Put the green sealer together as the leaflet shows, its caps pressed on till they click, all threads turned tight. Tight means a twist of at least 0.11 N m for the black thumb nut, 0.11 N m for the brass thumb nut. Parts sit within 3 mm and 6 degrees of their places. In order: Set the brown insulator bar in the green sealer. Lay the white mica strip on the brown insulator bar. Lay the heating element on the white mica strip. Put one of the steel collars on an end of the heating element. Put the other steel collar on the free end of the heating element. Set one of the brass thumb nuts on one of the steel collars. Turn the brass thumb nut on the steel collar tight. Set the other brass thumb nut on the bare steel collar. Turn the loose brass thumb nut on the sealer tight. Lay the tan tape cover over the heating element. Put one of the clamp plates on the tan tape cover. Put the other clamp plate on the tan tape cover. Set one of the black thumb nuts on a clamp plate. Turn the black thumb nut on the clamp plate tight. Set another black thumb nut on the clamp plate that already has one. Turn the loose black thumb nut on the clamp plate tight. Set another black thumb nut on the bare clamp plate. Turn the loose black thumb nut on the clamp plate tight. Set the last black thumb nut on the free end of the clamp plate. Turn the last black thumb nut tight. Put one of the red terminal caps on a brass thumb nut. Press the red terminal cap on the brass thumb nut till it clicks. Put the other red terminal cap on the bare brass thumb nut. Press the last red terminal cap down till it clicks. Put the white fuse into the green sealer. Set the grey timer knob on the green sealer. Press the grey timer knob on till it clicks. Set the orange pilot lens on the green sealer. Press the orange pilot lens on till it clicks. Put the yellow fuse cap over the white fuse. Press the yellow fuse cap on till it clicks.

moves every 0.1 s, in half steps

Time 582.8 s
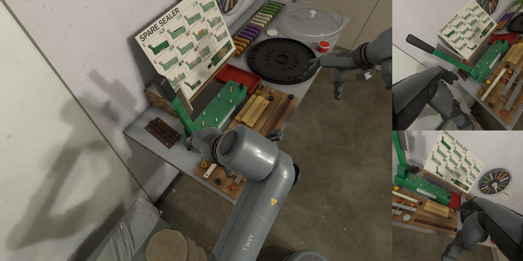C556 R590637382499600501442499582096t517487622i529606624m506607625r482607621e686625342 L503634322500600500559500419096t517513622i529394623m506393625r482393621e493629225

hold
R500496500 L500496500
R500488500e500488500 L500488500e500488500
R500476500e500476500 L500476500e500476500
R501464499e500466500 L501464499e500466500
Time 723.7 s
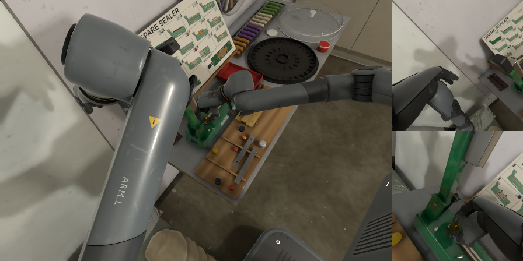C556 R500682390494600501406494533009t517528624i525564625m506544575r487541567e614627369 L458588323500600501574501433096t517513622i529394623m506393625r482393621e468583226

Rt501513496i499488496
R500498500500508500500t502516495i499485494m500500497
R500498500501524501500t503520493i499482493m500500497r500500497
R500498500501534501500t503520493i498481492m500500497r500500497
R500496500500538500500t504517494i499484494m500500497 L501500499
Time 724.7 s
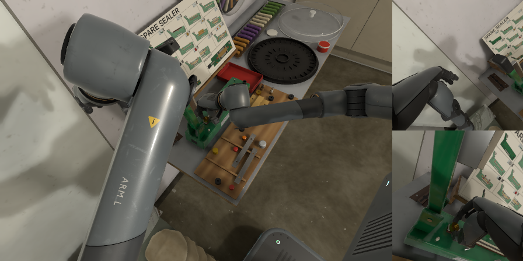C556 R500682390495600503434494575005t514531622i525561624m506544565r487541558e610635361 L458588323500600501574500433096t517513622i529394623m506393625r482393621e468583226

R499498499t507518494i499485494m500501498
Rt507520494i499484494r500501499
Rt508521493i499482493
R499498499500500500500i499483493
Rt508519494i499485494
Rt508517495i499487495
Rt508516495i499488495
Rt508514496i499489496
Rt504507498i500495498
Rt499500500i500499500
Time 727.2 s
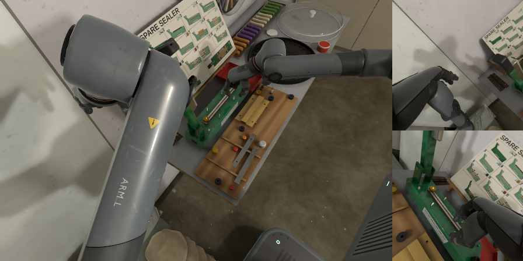C556 R532674414499600501403499526014t516525624i525567625m506544575r487541566e636614373 L458588323500600501574501433096t517513622i529394623m506393625r482393621e468583226

R581514563499472499500
R579520562499476499500
R581530561499482499500
R574538556499486499500
R565548551501490499500
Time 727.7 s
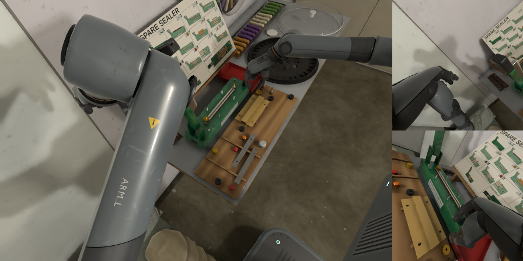C556 R553682431499600500400499508014t516525624i525567625m506544575r487541566e641609374 L458588323500600501574501433096t517513622i529394623m506393625r482393621e468583226

R551550540
R533550524
R514538511
R504520504
R501506501500500500500
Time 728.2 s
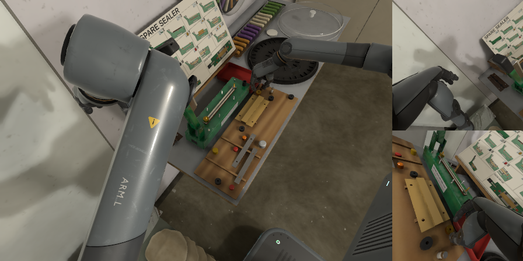C556 R560692436500600501400500507014t516525624i525567625m506544575r487541566e638614373 L458588323500600501574501433096t517513622i529394623m506393625r482393621e468583226

hold
hold
R500500500
hold
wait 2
R500508500
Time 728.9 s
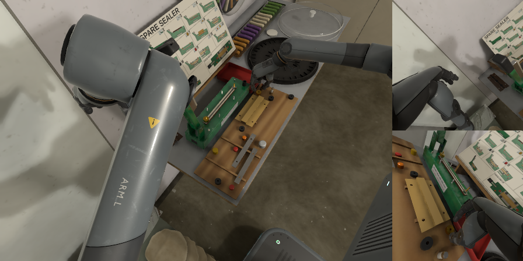C556 R560692436500600501400500507014t516525624i525567625m506544575r487541566e638614373 L458588323500600501574500433096t517513622i529394623m506393625r482393621e468583226

R501516501
R500520500
R500518500
R500514500
R500508500t501504500i500498500
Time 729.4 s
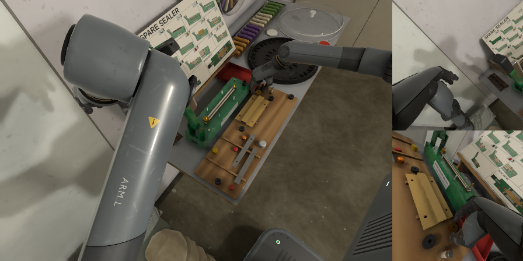C556 R560697436500600501400500507014t516525624i525567625m506544575r487541566e635617372 L458588323500600501574500433096t517513622i529394623m506393625r482393621e468583226

R500504500t500506500i499496500
R500502500501498499500
Rt500506500i500495500
R500502500500500500500t500502500i500499500
Rt501506498i500495498m500500499
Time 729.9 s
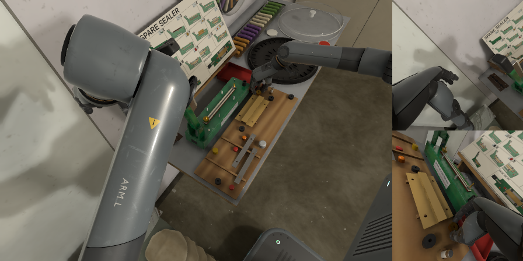C556 R560697436500600501400500506009t517529624i525564625m506544575r487541566e635617372 L458588323500600501574501433096t517513622i529394623m506393625r482393621e468583226

Rt501511497i499490497m500500497r500500497
Rt502514496i499487496
Rm500500497r500500497
R500500500t502514496m500500497r500500497
R500492500m500500497r500500497
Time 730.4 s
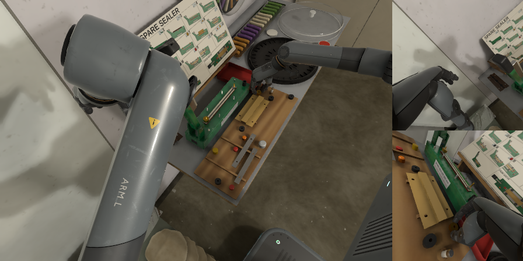C556 R560697436500600501400500506006t515530623i525562625m506544570r487541562e635617372 L458588323500600501574501433096t517513622i529394623m506393625r482393621e468583226

R499480499i499488496m500500497
R497458500t504513497m500500497r500500497
R490438499500502500500 L501498499
R470420496500506500500m500500497r500501497e516460513
R449412492500514500500
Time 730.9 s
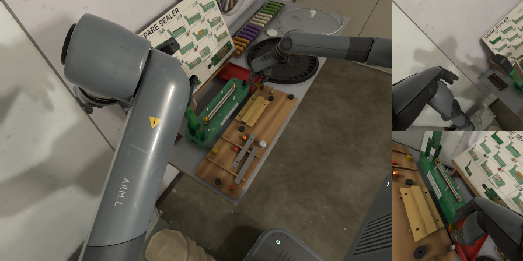C556 R555681435500600501400500510006t515531623i525562625m506544566r487541558e639611374 L458588323500600501574501433096t517513622i529394623m506393625r482393621e468583226

R434424490499532499500
R429446489499550499500m500501498r500501499
R434466490500558500500
R442480490501560501500
R452492492501558501500
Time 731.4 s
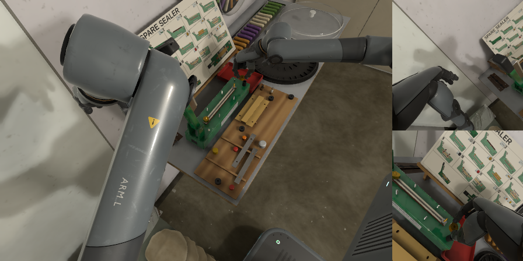C556 R538670433501600501416501555006t515531623i525562625m506545564r486542557e636608376 L458588323500600501574500433096t517513622i529394623m506393625r482393621e468583226

R462502493500556500500
R470508496501546501500
R479512499501534501500
R489512500500520500500t505513496
R497508500500508500500
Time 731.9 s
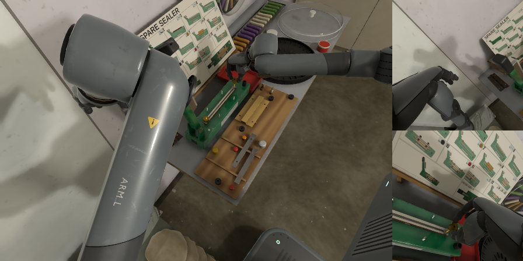C556 R532672432501600500438500578006t516531623i525562625m506545564r486542557e629616374 L458588323500600501574500433096t517513622i529394623m506393625r482393621e468583226

hold
R501502499
hold
hold
R500500500
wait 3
R501502499501500501500
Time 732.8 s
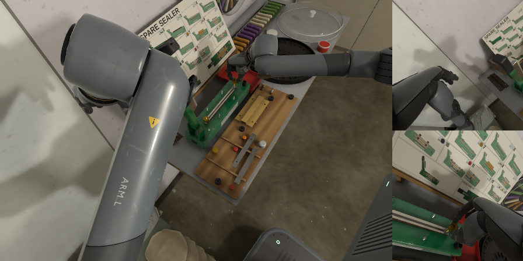C556 R532673432501600500438500579007t516531623i525562625m506545564r486542557e629616374 L458588323500600501574500433096t517513622i529394623m506393625r482393621e468583226

R503506500
R503510500
R500516500
R500524500500502500500
R500528500
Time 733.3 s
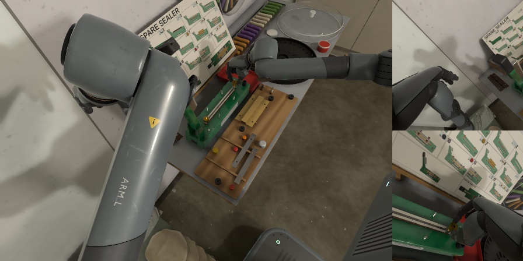C556 R532677432500600501439499579007t516531623i525562625m506545564r486542557e628618373 L458588323500600501574501433096t517513622i529394623m506393625r482393621e468583226

R501520499
R500510500t503510498i499490497
Rt501503499i500497499
Rt500499500i500501500
Rt500499500i500502500
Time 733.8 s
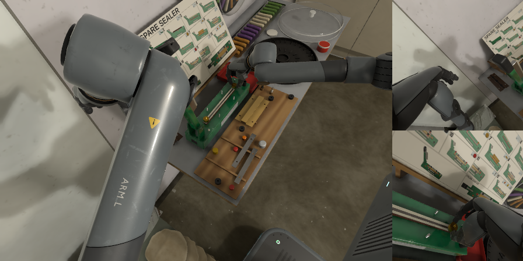C556 R532680432500600501439499579009t516528624i525564625m506545564r486542557e628619373 L458588323500600501574501433096t517513622i529394623m506393625r482393621e468583226

R500500500t500499500i500502500
Rt500498500i500503500
Rt500496500i500504500
Ri500503500
Rm500499504r500499504
R503500500t501499500m500500506r500499505
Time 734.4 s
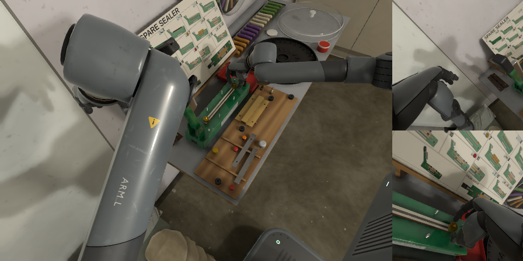C556 R532680432500600501439499579015t516525624i525568625m506544565r487542559e628619373 L458588323500600501574500433096t517513622i529394623m506393625r482393621e468583226

R517504503500500503500m500500506r500499505
R530508507501500504500m500500506r500499505
R510506518503500506500m500499505r500499505
R479502521503500506500m500499504
R458500494503500506500
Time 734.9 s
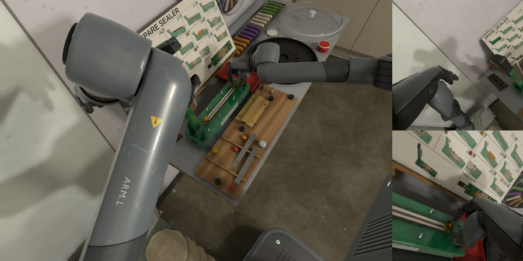C556 R533681435496600503439495579015t517524624i525568625m506544574r487540566e629620372 L458588323500600501574501433096t517513622i529394623m506393625r482393621e468583226

R458500463m500500501r500500501
R486500452m500500501
R518498465501500501500
R542500503
R544500538
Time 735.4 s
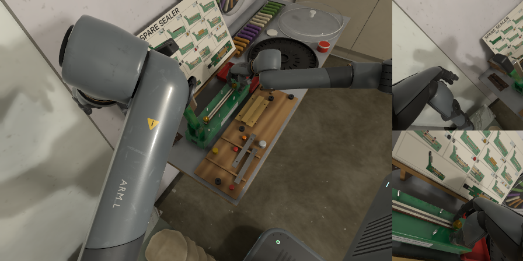C556 R533681429494600504439493579017t517524624i526572625m506544575r487540567e632622370 L458588323500600501574501433096t517513622i529394623m506393625r482393621e468583226

R514502548
R483502537 L501500504
R462500496
R460498460e482508499
R484496451e507504496 L499500496
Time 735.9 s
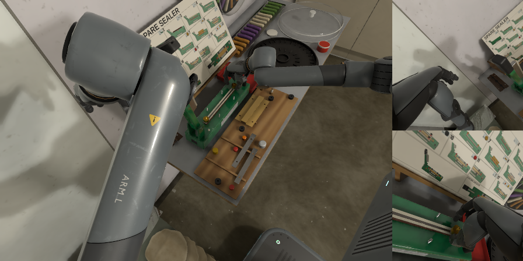C556 R529681431495600504439494579017t516522624i525568625m506544575r487540567e628622371 L458588324500600501574500433096t517513622i529394623m506393625r482393621e468583227

R515498465
R541502504 L501500499
R542500540
R514502548
R482502533
